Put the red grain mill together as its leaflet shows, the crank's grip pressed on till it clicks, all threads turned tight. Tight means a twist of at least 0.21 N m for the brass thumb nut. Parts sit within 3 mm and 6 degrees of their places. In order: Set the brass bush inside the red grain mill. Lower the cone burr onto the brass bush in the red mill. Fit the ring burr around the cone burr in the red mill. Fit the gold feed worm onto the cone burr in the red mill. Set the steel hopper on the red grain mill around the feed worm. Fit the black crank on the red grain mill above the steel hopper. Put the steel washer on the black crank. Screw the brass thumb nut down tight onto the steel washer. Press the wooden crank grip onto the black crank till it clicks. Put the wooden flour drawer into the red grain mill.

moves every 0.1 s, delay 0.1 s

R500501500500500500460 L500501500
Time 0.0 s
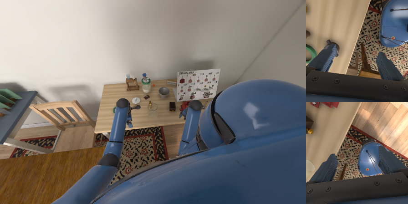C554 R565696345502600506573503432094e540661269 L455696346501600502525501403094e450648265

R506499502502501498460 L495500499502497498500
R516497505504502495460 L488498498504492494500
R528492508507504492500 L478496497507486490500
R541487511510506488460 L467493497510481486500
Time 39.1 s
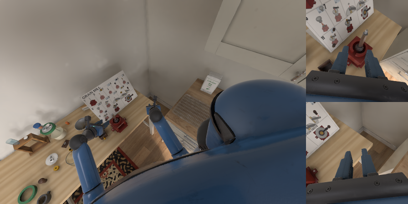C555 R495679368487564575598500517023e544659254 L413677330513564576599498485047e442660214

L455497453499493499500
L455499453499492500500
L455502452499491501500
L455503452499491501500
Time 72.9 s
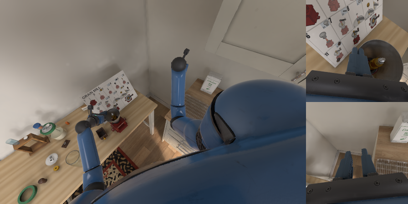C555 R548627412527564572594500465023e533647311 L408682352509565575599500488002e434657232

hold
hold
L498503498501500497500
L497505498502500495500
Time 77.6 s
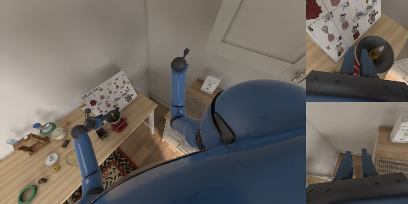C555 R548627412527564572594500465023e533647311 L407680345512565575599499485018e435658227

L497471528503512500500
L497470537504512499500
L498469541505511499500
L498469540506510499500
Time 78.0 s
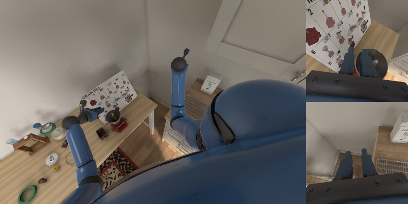C555 R548627412527564572594500465023e533647311 L407667355525562575595500468020e427654240

L499469539506510499500
L500469538505510499500
L501470537503511498500
L502473535502511498500
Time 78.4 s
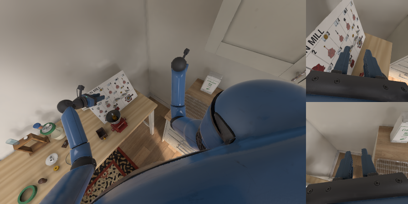C555 R548627412527564572594500465023e533647311 L406653374538555574589501454034e418643258

L503479527501509498500
L503486516500507498500
L501493506
hold
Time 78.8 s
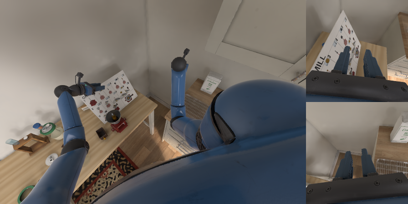C555 R548627412527564572594500465023e533647310 L408644386550553568581499441034e412629271

hold
hold
hold
B502501499
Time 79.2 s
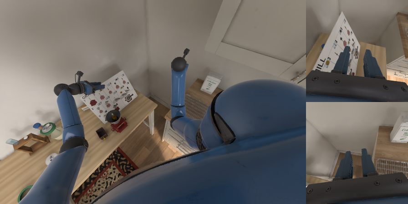C555 R548627412527564572594500465023e533647311 L408643387550553568581499441034e411629273

R499500499 B506504498
L499500498 B510507497
B513511495
B516513494
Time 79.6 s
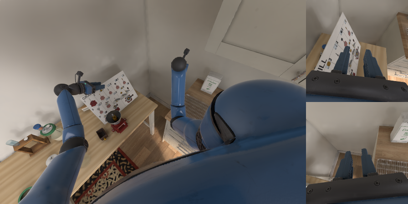C555 R548627412527564572594500465023e532647311 L407643387550553568581500441034e410629273

B519516493
B522518492
B525520490
B527521490
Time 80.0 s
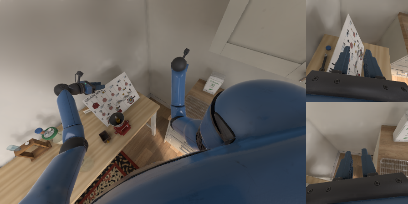C555 R548627412527564572594500465023e533647311 L408643387550553568581499441034e411629273

B528522490
B529523489
B530524488
B531524489
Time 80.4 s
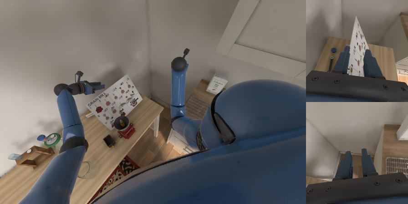C555 R548627412527564572594500465023e533647311 L408643387550553568581499441034e411629272

B530524489
B529523489
B528522489
B526521490
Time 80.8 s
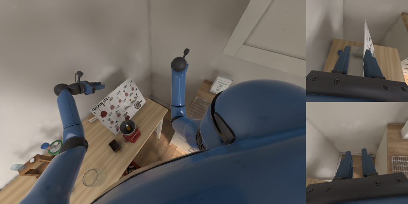C555 R548627412527564572594500465023e534647311 L408643387550553568581499441034e412629272

B524519491
B521517492
B519515493
B515512495
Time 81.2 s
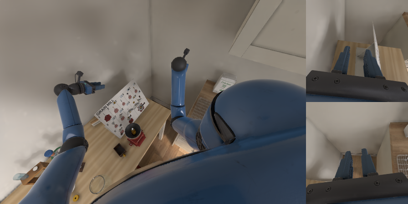C555 R548627412527564572594500465023e534647311 L408643387550553568581499441034e412629272

B512509496
B508507497
B505504498
hold
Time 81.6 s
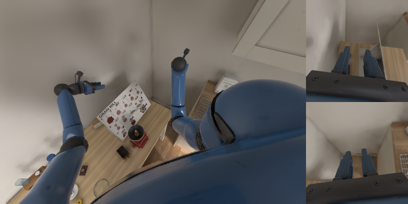C555 R548627412527564572594499465023e534647311 L408644387550553568581499441034e412629272

hold
hold
hold
hold
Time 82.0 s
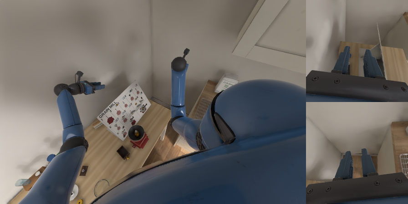C555 R548627412527564572594500465023e533647311 L408643387550553568581499441034e411629273

hold
R499501497 L499501497
R500504497e506500507 L500504497e504494511
R500508498e506505508 L501508497e504499512
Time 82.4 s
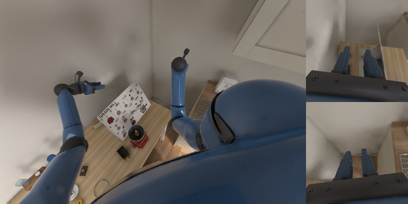C555 R548627411527564572594500465023e534647310 L408644387550553568581499441034e412629272

R500513498e505509509 L501513498e504503512
R499517498e505513508 L500518498e504507512
R498522499e505516507 L499523498e504509512
R498525499e505518505 L499526498e504511511
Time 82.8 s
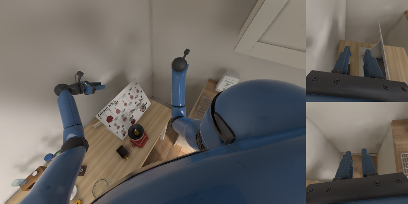C555 R548627412527564572594500465023e533647311 L408644387550553568581499441034e411629273

R499524498e505518505 L499524498e504510511
R499521497e505516507 L499521497e503510511
R499519498e505516508 L499519497e503509512
R499519498e505516508 L500520498e503510512
